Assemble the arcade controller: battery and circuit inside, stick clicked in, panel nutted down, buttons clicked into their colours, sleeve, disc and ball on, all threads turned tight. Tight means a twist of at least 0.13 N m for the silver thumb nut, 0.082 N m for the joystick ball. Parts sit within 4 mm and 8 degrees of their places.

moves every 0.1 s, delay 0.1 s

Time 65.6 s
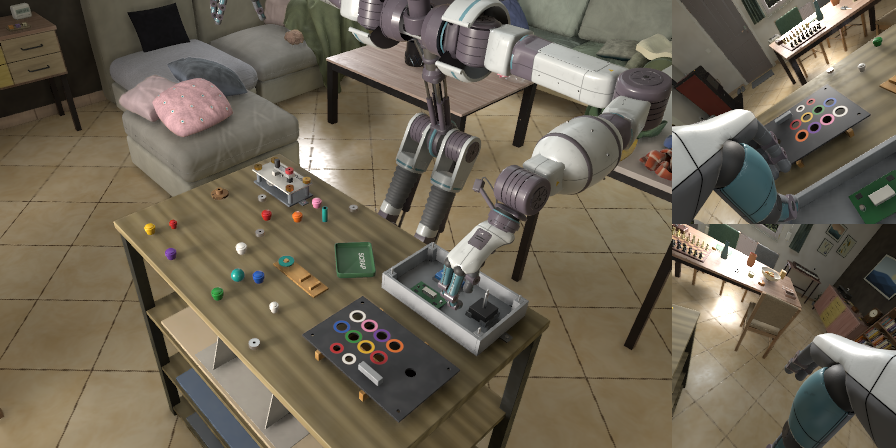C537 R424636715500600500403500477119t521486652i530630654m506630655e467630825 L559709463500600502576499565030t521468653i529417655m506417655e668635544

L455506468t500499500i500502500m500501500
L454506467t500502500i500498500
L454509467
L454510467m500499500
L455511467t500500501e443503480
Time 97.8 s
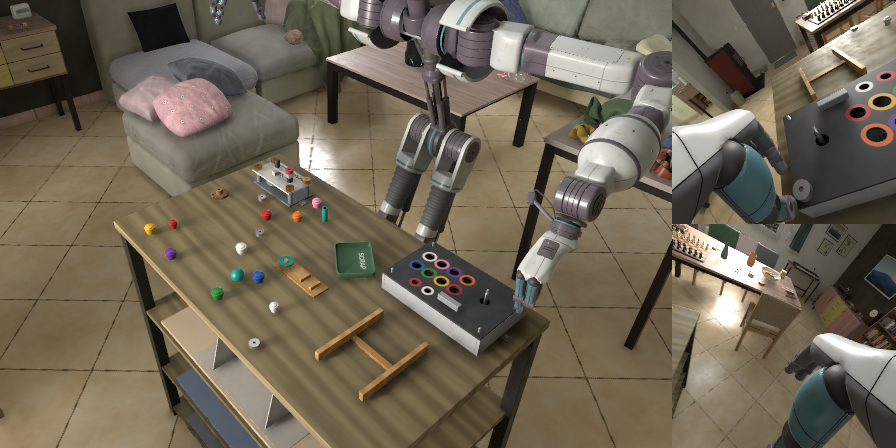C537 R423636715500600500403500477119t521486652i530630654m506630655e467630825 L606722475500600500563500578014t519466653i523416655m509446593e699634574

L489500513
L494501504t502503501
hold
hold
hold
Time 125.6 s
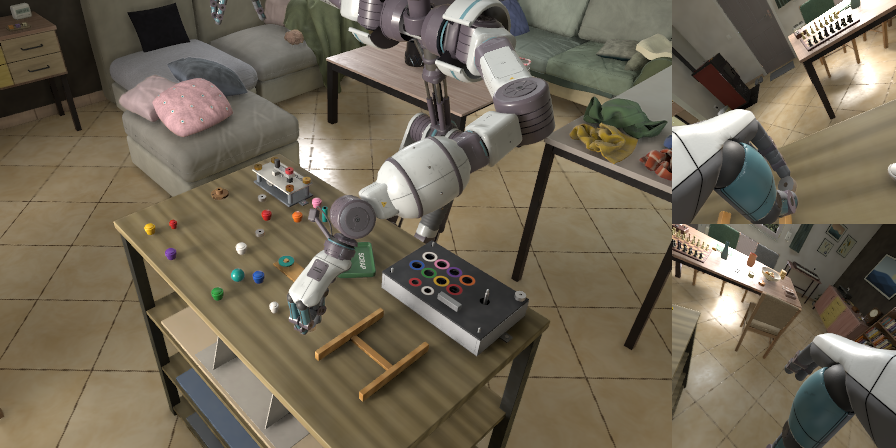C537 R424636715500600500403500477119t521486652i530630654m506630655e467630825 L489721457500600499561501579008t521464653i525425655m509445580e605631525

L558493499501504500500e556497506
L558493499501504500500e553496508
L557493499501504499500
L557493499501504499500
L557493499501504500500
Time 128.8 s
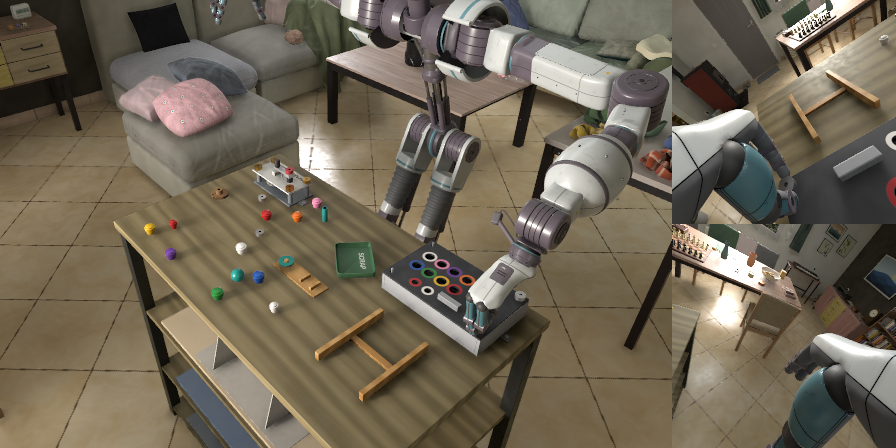C537 R424636715500600500403500477119t521486652i530630654m506630655e467630825 L574722454499600500574500567009t522464653i525425655m509445579e672636547

hold
hold
hold
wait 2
L499500500t503489497i500510497
L497500497t501495499i500505499
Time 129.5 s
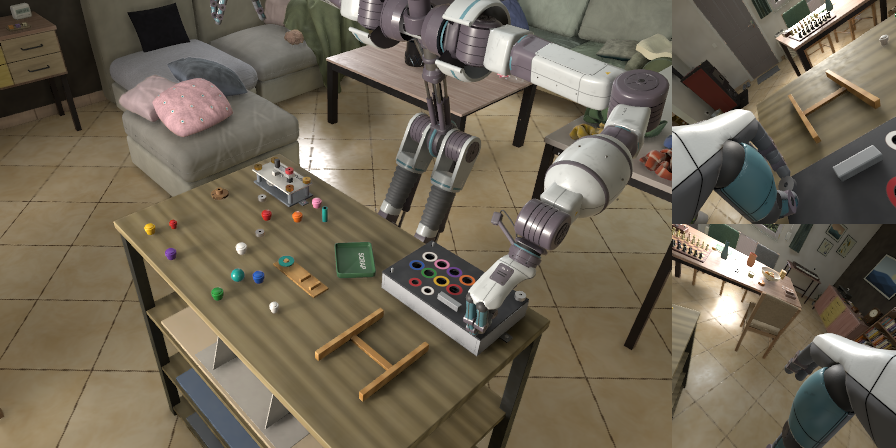C537 R424636715500600500403500477119t521486652i530630654m506630655e467630825 L574722454499600500574500567009t522464653i524425655m509445579e672636547

L494500494500500499500t499500500i501500500
L496500490t500499500i501499500
L498500486t500498499i500497500
L498501484t500496499
L497500485t501496499i500497500
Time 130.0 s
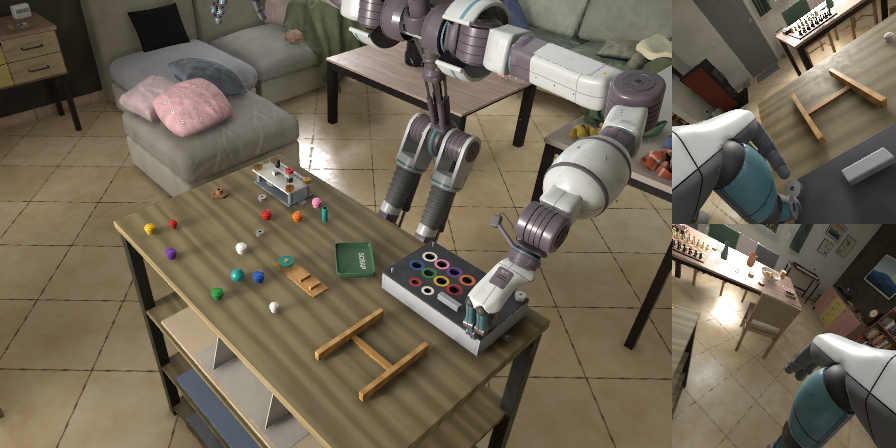C537 R424636715500600500403500477119t521486652i530630654m506630655e467630825 L574722450501600501574499567017t521472654i525424655m509445579e669636545

L506500496t501498499i499494500m500500502
L517499509t502498499i499492500m500501507
L524499519i498494500m500502509
L521498521m500501509
L506500515m500500503
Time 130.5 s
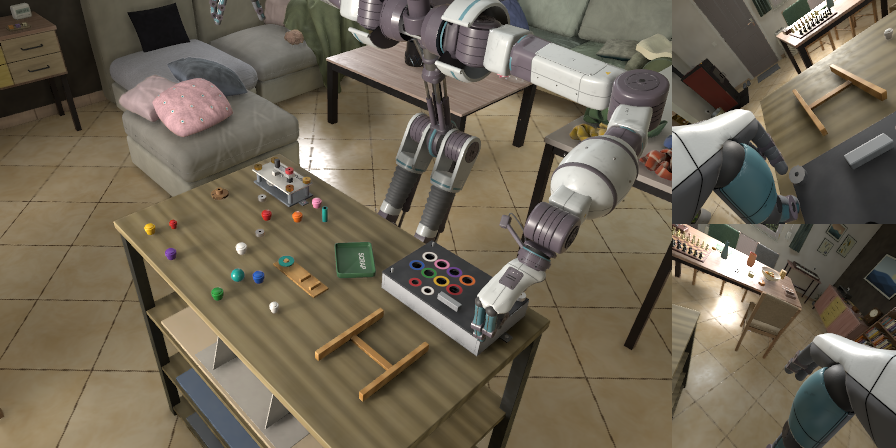C537 R424636715500600500403500477119t521486652i530630654m506630655e467630825 L581721454500600500574500567018t522470653i523416655m509447588e676636550

L491501507t500499501m500500503
L483502505m500500503
L483501508
L489500512i501505499m500499502
L495498514i501506500m500499502
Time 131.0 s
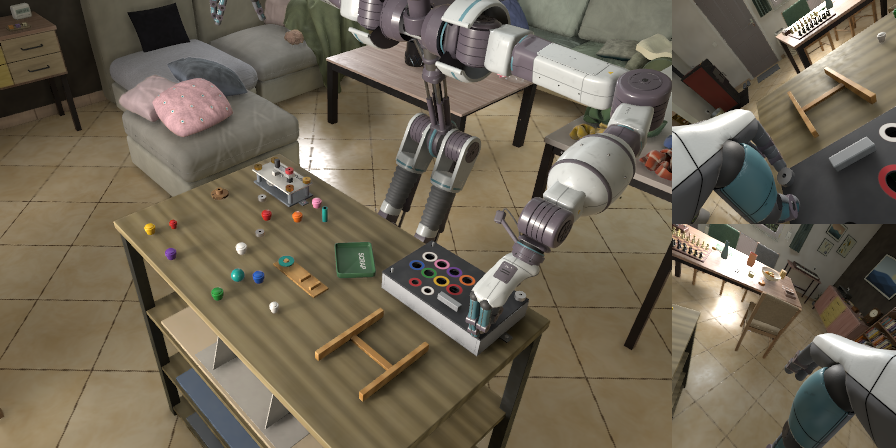C537 R423637715500600500403500477119t521486652i530630654m506630655e467630825 L576722457500600500574499567019t522469654i522412655m509446592e675636550

L500499515
L502500512i501507499
L492501502500500500500i500508498
L480501490i500507498
L474500482i500504499
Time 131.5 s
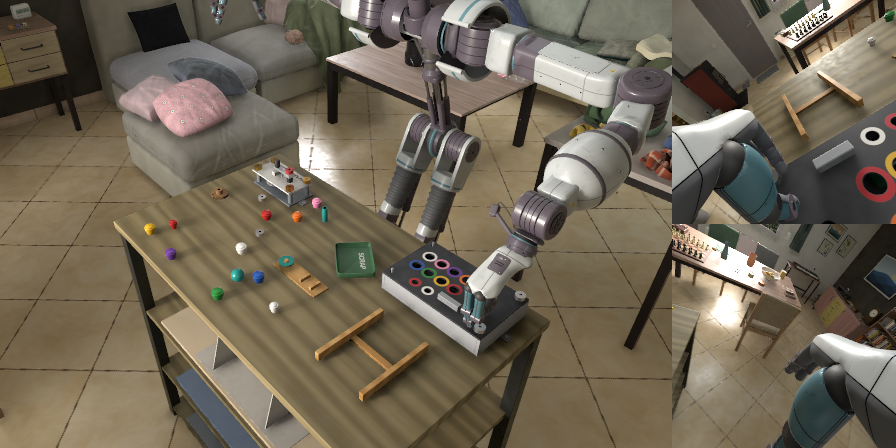C537 R424636715500600500403500477119t521486652i530630654m506630655e467630825 L573722460500600500574500567016t522469654i523419654m509446593e675636549

L479501480i500498501
L494500486i499496501
L509500493
L517499495
L517499493t496499499
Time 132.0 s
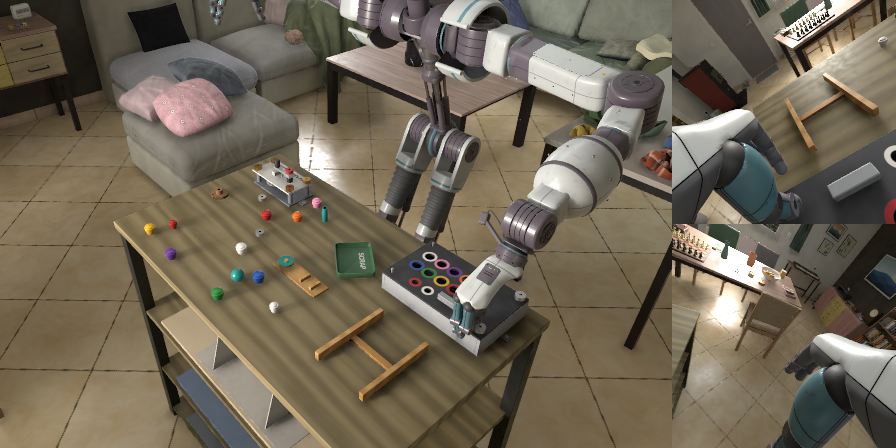C537 R424636715500600500403500477119t521486652i530630654m506630655e467630825 L570722455500600501574499567018t526469654i523416655m509445593e670636546

L512500488
L506500485t494497499
L500501483t495495499
L498500486
L507500497t499493499
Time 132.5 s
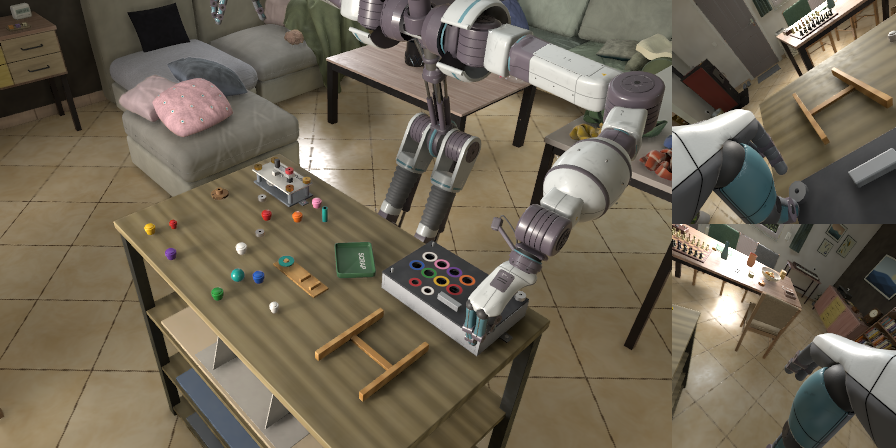C537 R424636715500600500403500477119t521486652i530630654m506630655e467630825 L573722448500600500574500567019t518471653i523416655m509445593e668636544

L519500510t501494499
L526500519t502496500
L521499522t503501501
L505499515t503503501
L491500507
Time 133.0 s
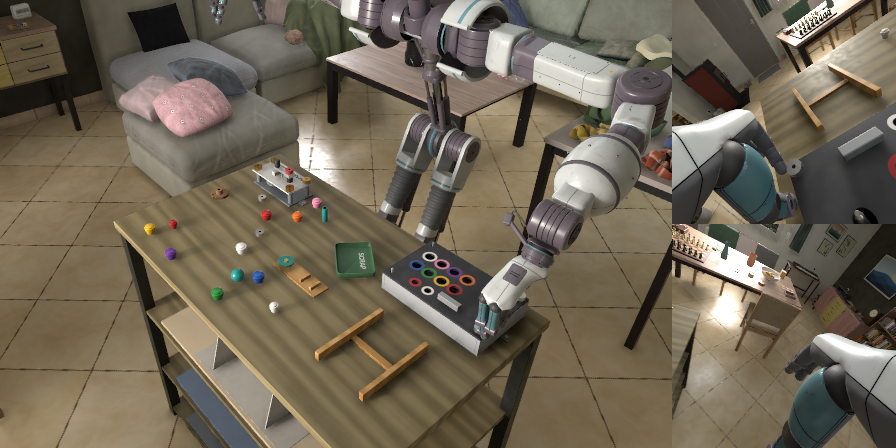C537 R424636715500600500403500477119t521486652i530630654m506630655e467630825 L582722455500600500574500567017t521467653i522414655m509445593e677636551

L483501504
L483501508
L489500512i501505499
L495499514i501505499
L500500515i501506499
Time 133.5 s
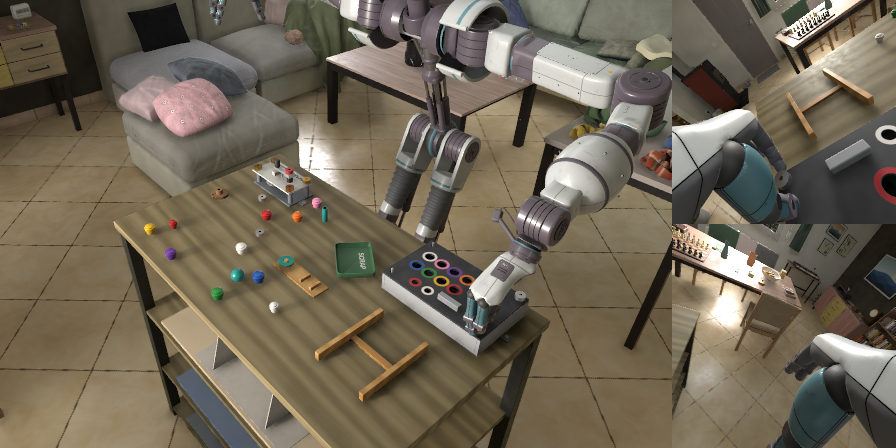C537 R423636715500600500403500477119t521486652i530630654m506630655e467630825 L575722458500600500574500567019t522468653i522412655m509445593e676636550

L502501513
L493501503i501507499
L481501491
L474501482i500504499
L478501479i499498500
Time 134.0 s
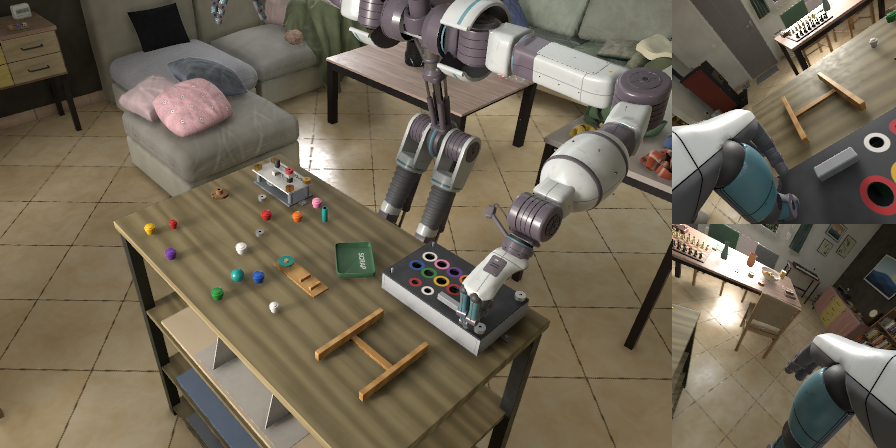C537 R424636715500600500403500477119t521486652i530630654m506630655e467630825 L570722458500600500574500567015t522468653i524419654m509445593e672636547

L494500485
L509499493i499497501
L517499496
L517499493t496500499i500499500
L513500488t494500499
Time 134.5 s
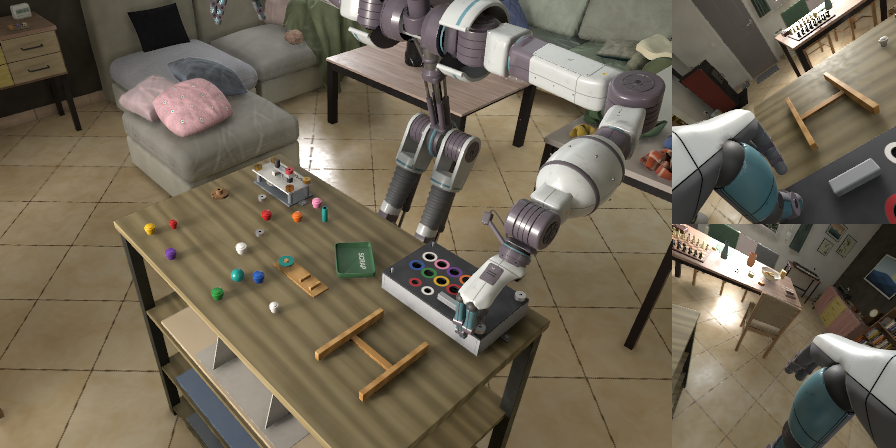C537 R424636716500600500403500477119t521486652i530630654m506630655e467630825 L571722454500600500574500567020t526471654i523416655m509445593e670636546

L508501484t493497499
L500502483t494495499
L498501486t497493499
L507500498t499493499
L519499510t501494499
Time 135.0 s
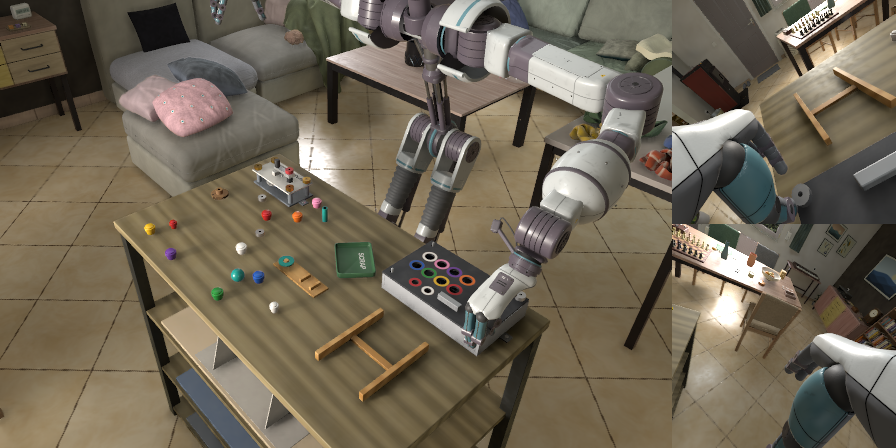C537 R424636715500600500403500477119t521486652i530630654m506630655e467630825 L573722448500600501574499567019t518470653i523416655m509445593e668636544

L526499519t502496499
L521499521t503501500e523500519
L506500516t503503501e512501510
L491501508e500502501
L483500504
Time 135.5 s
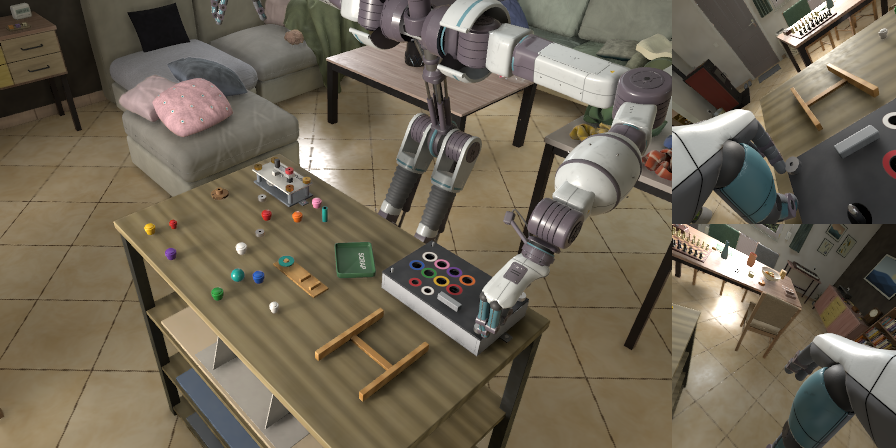C537 R424636715500600500403500477119t521486652i530630654m506630655e467631825 L581722455500600499574500568018t521468653i522413655m509445593e676636550

L483501508
L489500512i501505500
L495499514
L500500515i501506499
L502501513
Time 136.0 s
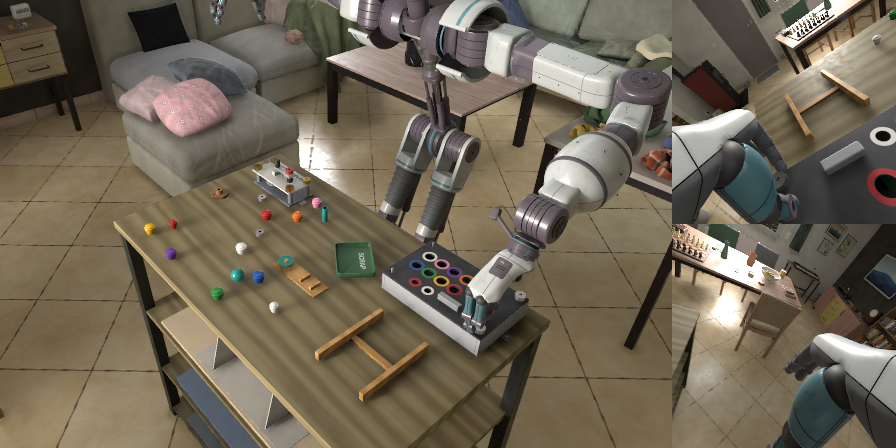C537 R424636715500600500403500477119t521486652i530630654m506630655e467631825 L575722460500600500574500567019t521468653i523412656m509445593e676636550

L493501503i500507499
L485500492i500506499
L490500482
L504500479i500498500
L509500485
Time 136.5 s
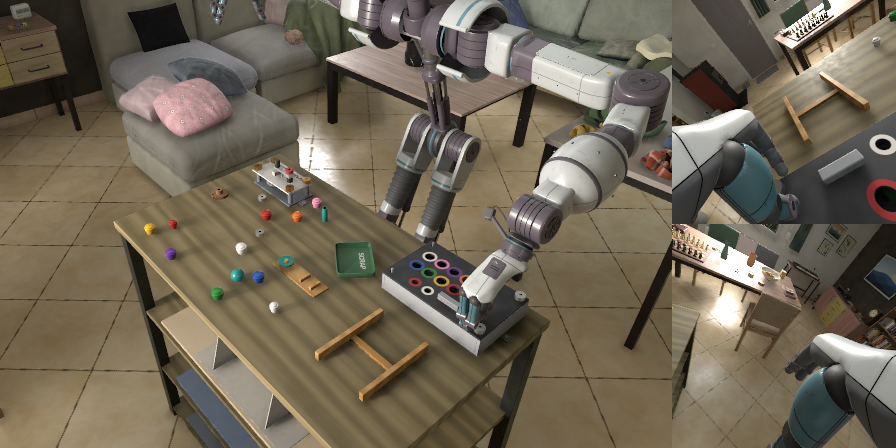C537 R423636715500600500403500477119t521486652i530630654m506630655e467631825 L573722456500600500574499567016t521468653i523419654m509445593e673636548

Li499497501
hold
L500500501i500499500
hold
Lt500496500i501505500
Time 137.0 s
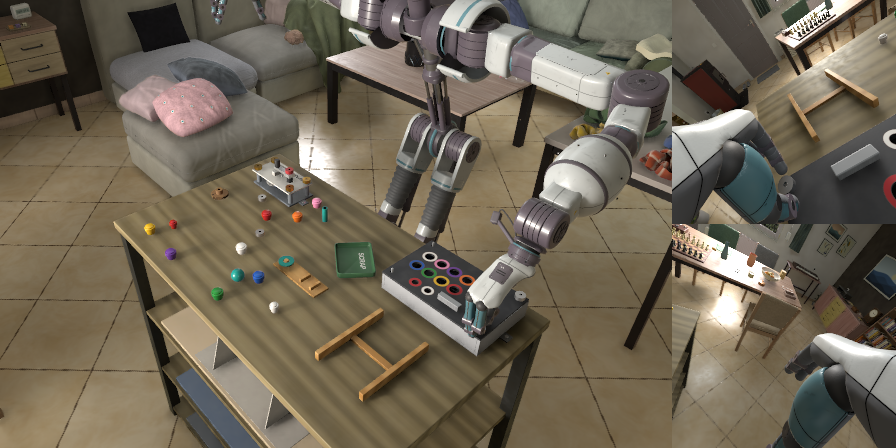C537 R424636715500600500403500477119t521486652i530630654m506630655e467631825 L574722455500600500574500567017t521468653i523416655m509445593e673636548

L500502500t500495500
L501501500500501500500t500495500i500505500
L500501501t500496500i500506500
Lt500501500i500503500
Lt501490498i502511497m500500498
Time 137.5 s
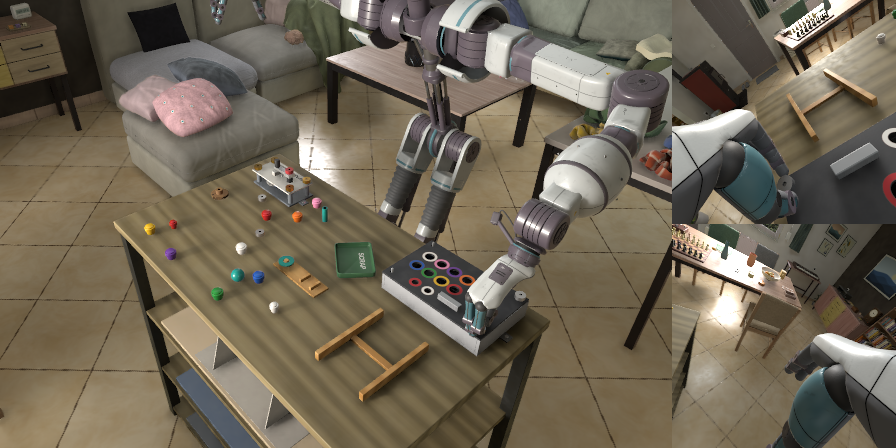C537 R424636715500600500403500477119t521486652i530630654m506630655e467631825 L574722455500600500575500566010t521464653i523421656m509445593e673636548

L500500500500501500500t502479493i504521492m500501496
L500500500500502500500t503470489i505529488
L501500500500505500500m500500496
L501499500500508500500t503471490i505528489m500500496
L501500499500512500500m500500496
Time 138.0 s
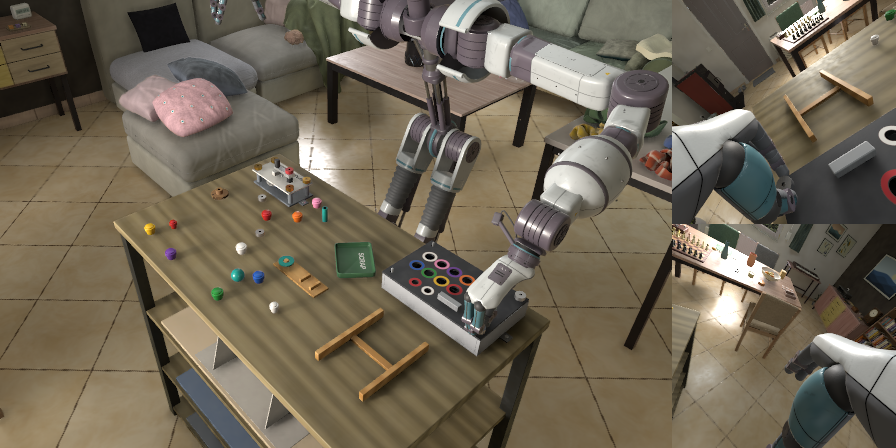C537 R424636715500600500403500477119t521486652i530630654m506630655e467631825 L574722455500600500579500562006t522461653i524424654m509446588e672636547

L501500499500515500500m500500496
L501500499500517500500
L501500499500518500500m500500496
L501500498500518500500
L501499498500519500500m500500496
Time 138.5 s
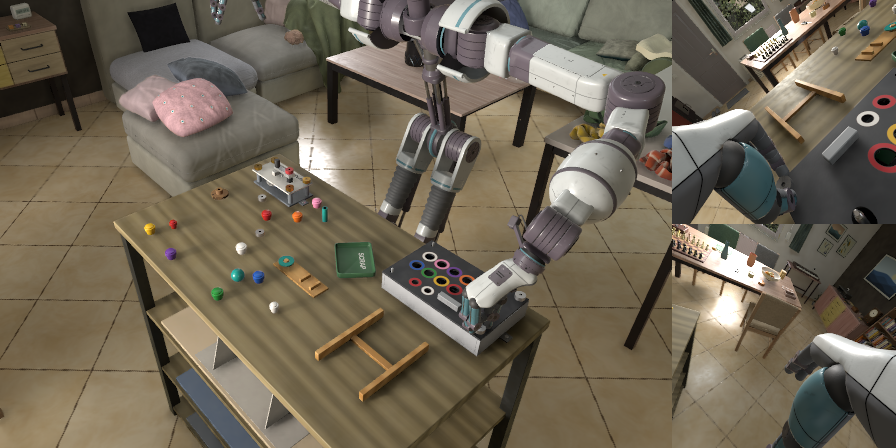C537 R424636715500600500403500477119t521486652i530630654m506630655e467631825 L574722455500600500593500537006t522461653i524424655m509446582e669637545

L500500498500519500500
L500500498500518500500
L500499498500518500500m500498499
L500499498500518500500
L500499498500515500500
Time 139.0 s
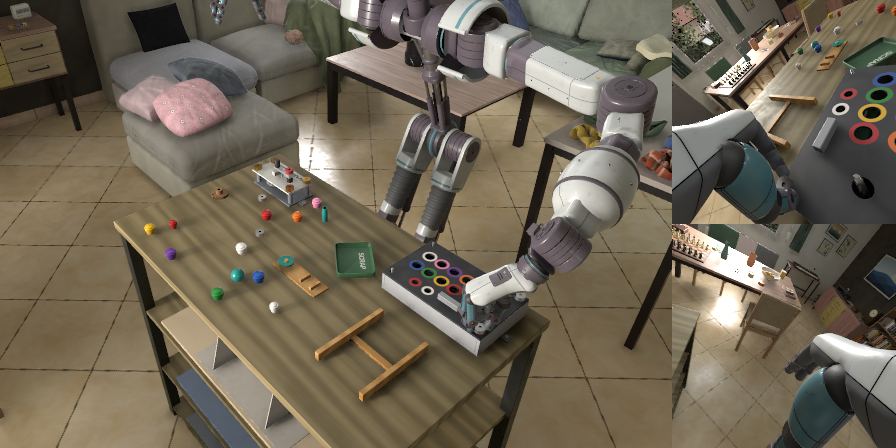C537 R424636715500600500403500477119t521486652i530630654m506630655e467631825 L574723455500600500600500506007t523461653i524424655m509444579e663638541

hold
hold
hold
L500500500
hold
hold
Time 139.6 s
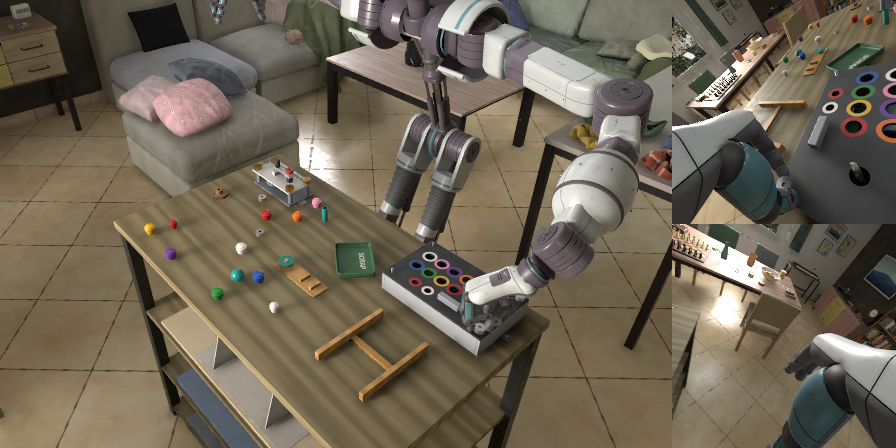C537 R424636715500600500403500477119t521486652i530630654m506630655e467631825 L574723455500600500600500500007t522461653i524424655m509444579e661638540

hold
L500500500
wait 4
L500499498t500485496i502515496
L500499497t501500500i499500500
Lt500501500i500499500
L500499498
Lt499500499i500500499
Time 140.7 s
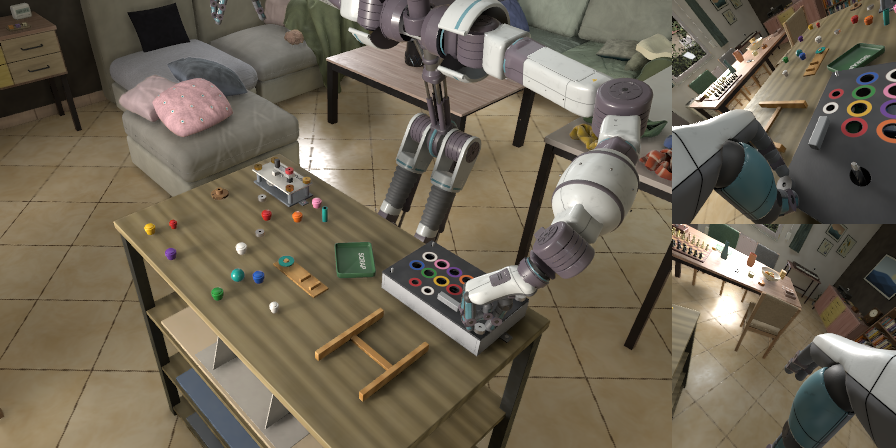C537 R424636715500600500403500477119t521486652i530630654m506630655e467631825 L574722455500600500600500500011t523464653i524422655m509444579e661638540

Li500500499
Lt499504500i499496500m500500501
Lt499505500i499494500m500501506
Lt498505500i499494500m500500507
Lt499502500i500497500m500502509
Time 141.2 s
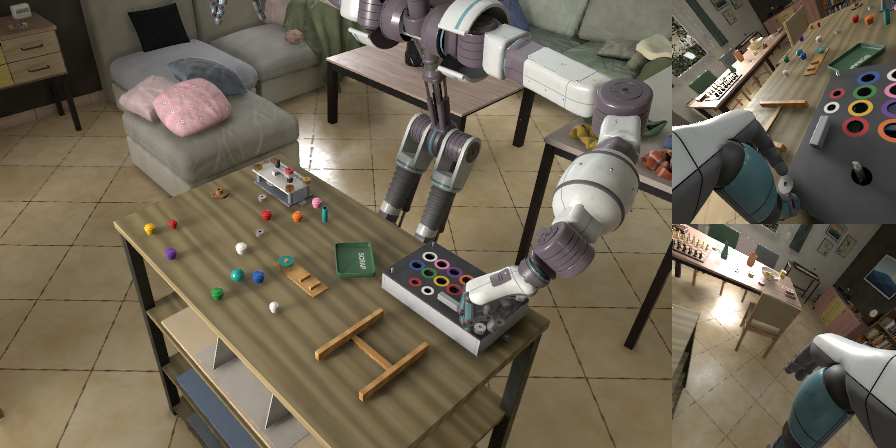C537 R424636715500600500403500477119t521486652i530630654m506630655e467631825 L574722455500600500600500500018t522469653i523416655m509445584e661638540

Lm500501506
Lt500499500i500501500m500500503
Lm500500503
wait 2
L500499500501501500500t500498500i500503500m500500502
Lt500496500i500504500
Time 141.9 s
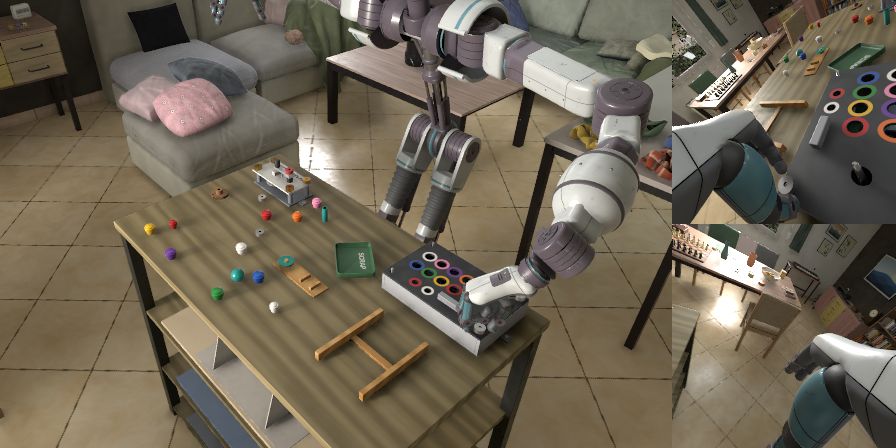C537 R424636715500600500403500477119t521486652i530630654m506630655e467631825 L574722455500600500600500500017t521468653i523416655m509446591e661638540

L500500500i501504500
Lt500497500i501504500
Lt500497500i501504500
L500500500500501500500t500497500i500504500
L500500500500502500500t500497499i500504499
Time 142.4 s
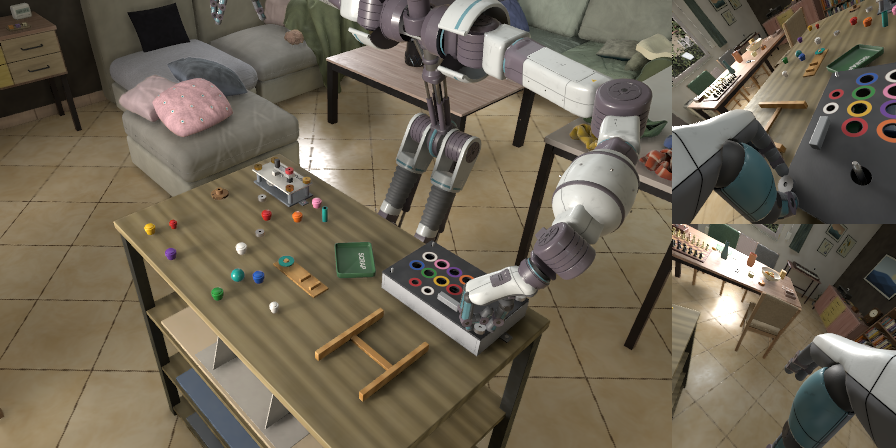C537 R424636715500600500403500477119t521486652i530630654m506630655e467631825 L574722455500600501600500499010t522464653i524421655m509446593e660638540

L500500500500503500500t501485496i502516495m500500497
L500500500500506500500t503473491i505526490m500501496
L500500500500510500500t503470489i505529488
L500500499500514500500t503470489i505530488m500500496
L500500499500516500500t503473490i505528489m500500496
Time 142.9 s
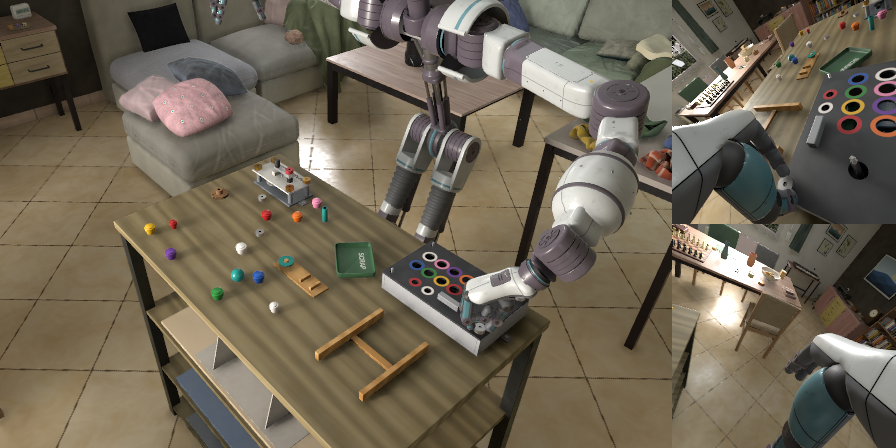C537 R424636715500600500403500477119t521486652i530630654m506630655e467631825 L575722455500600501600500490006t522461652i524423654m509447589e658639539

L500500499500517500500t502472490m500500496
L499500499500517500500t503471489i505530487m500500496
L499500499500517499500m500500496
L499500498500518499500i503529488m500500496
L500501498500518499500
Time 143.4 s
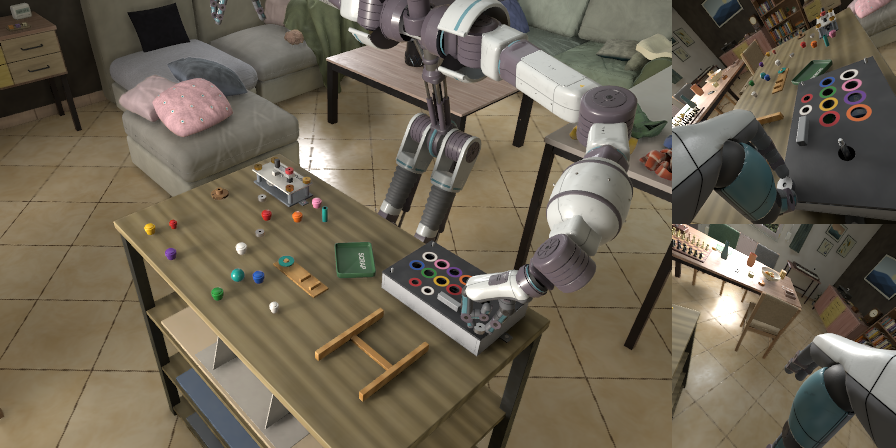C537 R424636715500600500403500477119t521486652i530630654m506630655e467631825 L575722455500600500592500460006t522461652i524424654m509446583e647641534

L500501498501517500500m500499497
L499501498501511500500
hold
L499501499
hold
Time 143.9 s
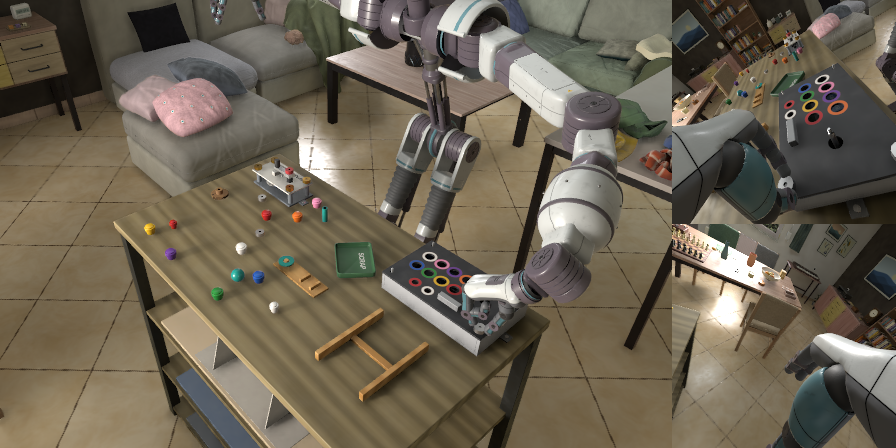C537 R424636715500600500403500477119t521486652i530630654m506630655e467631825 L575722455500600501582501443005t522461652i526424654m509445579e641643531

hold
L500501499
hold
hold
Lt505474490m500499499
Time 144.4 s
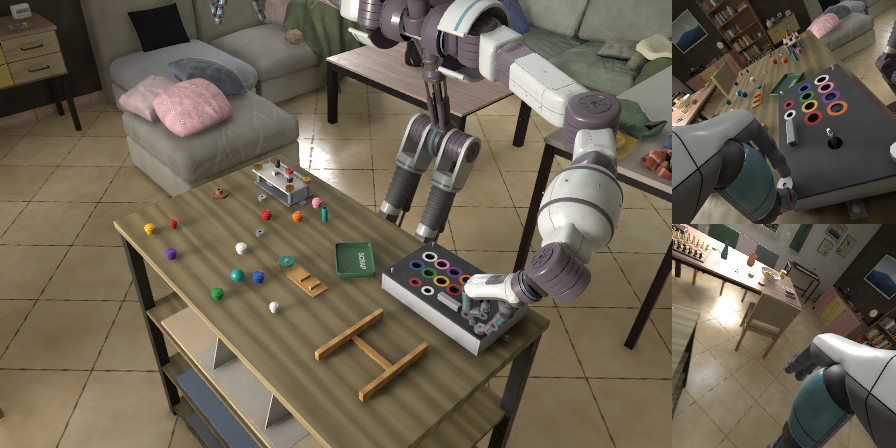C537 R424636715500600500403500477119t521486652i530630654m506630655e467630825 L575721455500600501582501443000t522455651i527428653m509445579e641642532

Lt502479492i502523490m500499500
hold
Lt502481493i503521491m500500501
L499505496t501494498i501507497m500499504
L499505496499500500500t500509502i499491501m500501510
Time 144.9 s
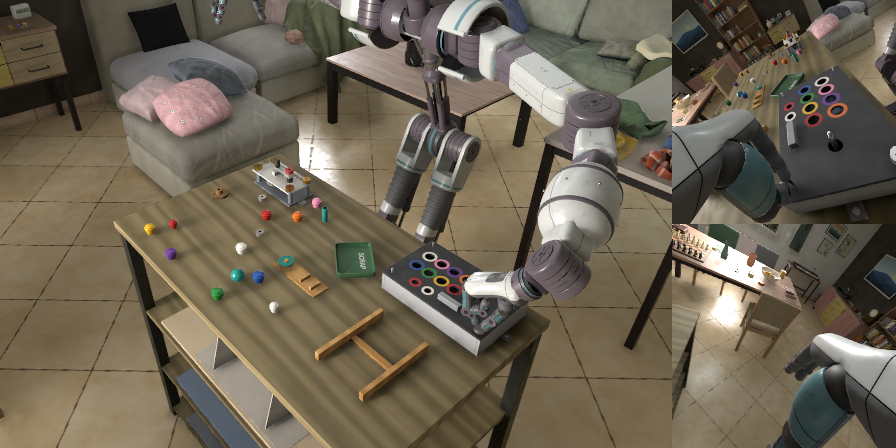C537 R424636716500600500403500477119t521486652i530630654m506630655e467631825 L575721456500600501582501443000t522453651i525430653m509444579e641642531

Lt499515503i497486502m500503511
Lt498518503i497484502m499501510
Lt497519503i497486502m499500503
Lt497518502i499496500m500499502
Lt500504500i500501500
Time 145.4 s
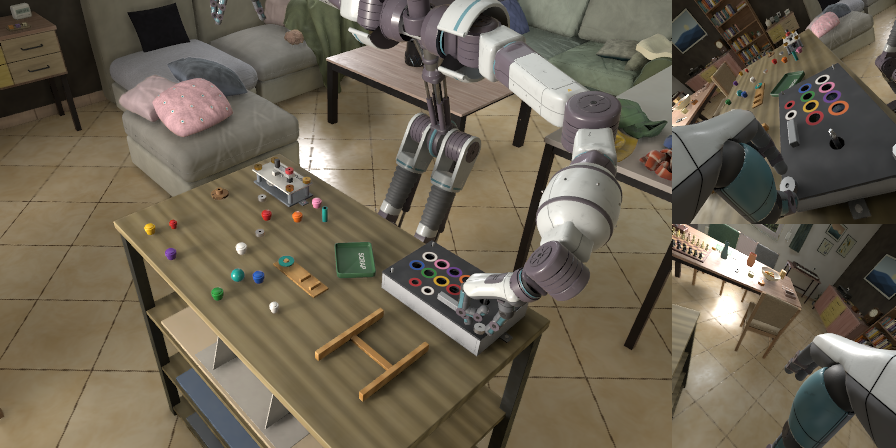C537 R424636715500600500403500477119t521486652i530630654m506630655e467631825 L574722455501600501582500443021t521470653i522413655m508446592e641643531

L500499501500500500500t501497500
L500498502t501495500
L500498502t500496500i500501500
Lt500498500
hold
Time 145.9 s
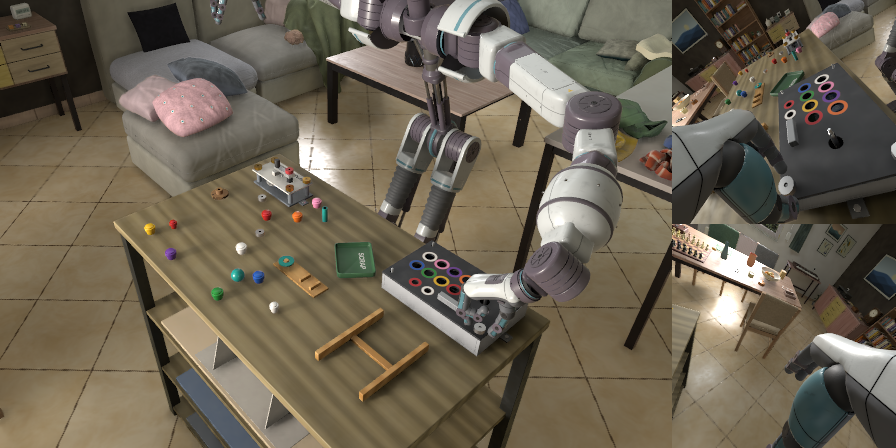C537 R424636715500600500403500477119t521486652i530630654m506630655e467631825 L575721455501600501582500443018t521469653i523415655m509446592e642642532

hold
hold
L500500501500495500500
L500500501500487500500
L501500500500473500500
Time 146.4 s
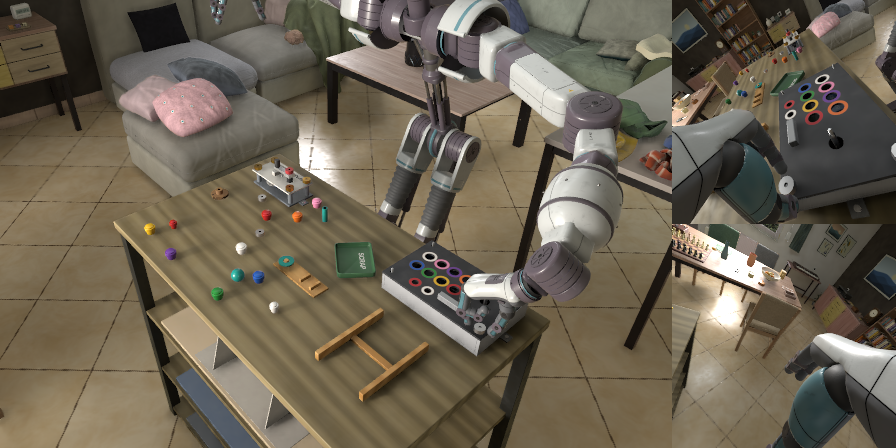C537 R424636715500600500403500477119t521486652i530630654m506630655e467631825 L574721455501600501584500447018t521469653i523415655m509446592e644642533

L502500500500461500500
L502499501500457500500
L501499502499459501500
L499499501499463501500
L499500501499466501500
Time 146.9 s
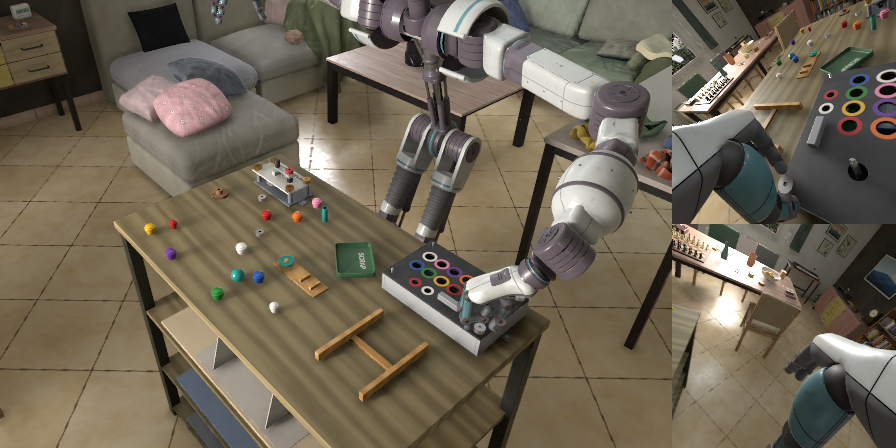C537 R424636715500600500403500477119t521486652i530630654m506630655e467631825 L575721455501600501600498507018t521469653i523415655m509446592e664638542

L499500500499468501500
L500500500499469500500
L500500501499470500500
L500500501499472500500
L500500501499481501500
